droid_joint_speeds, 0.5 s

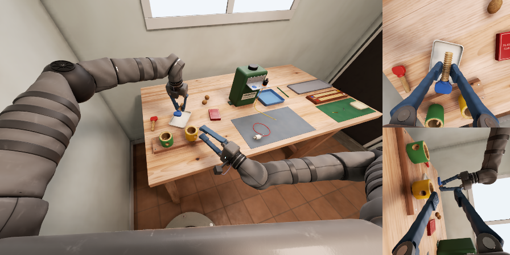R joints 60 60 -110 138 -42 -59 -144, 442 -73 131, 78 63 -2, 2 1 100, 40. L joints 97 12 -108 66 -105 84 -169, 662 35 91, 14 -5 -99, -31 -95 0, 18. Camera 98 -3 573, 65 -3 -76, -4 -100 0

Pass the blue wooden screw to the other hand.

[0.00, 0.00, 0.00, 0.00, 0.00, 0.00, 0.00, 0.68, 0.17, 0.03, 0.04, 0.60, -0.18, 0.22, 1.57, 1.00]
